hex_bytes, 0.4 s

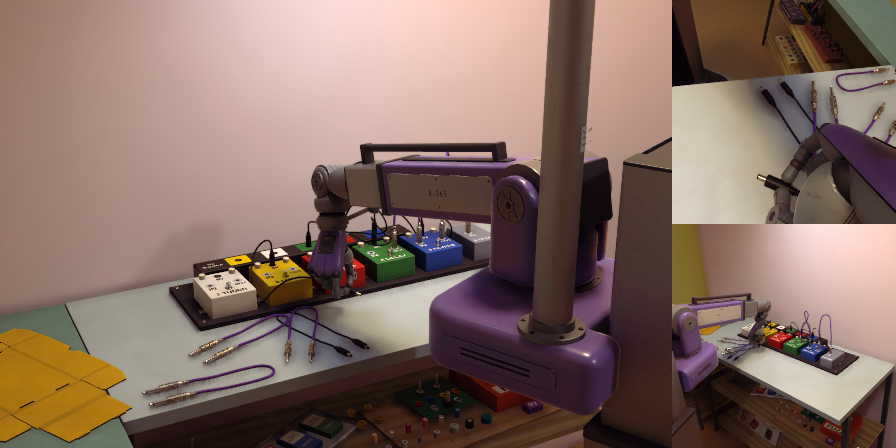R 7 750 1665, 29 92 25, -40 36 -85, 0, tips 18 37 105, 19 56 103, 7 32 70, -8 28 64, -17 31 57. Base. Camera 797, -1 34 94, 100 2 0

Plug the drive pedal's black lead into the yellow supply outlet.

6F78CD6718DF7F4AB3FFF800800800800800800800800800800800800800800800800800800
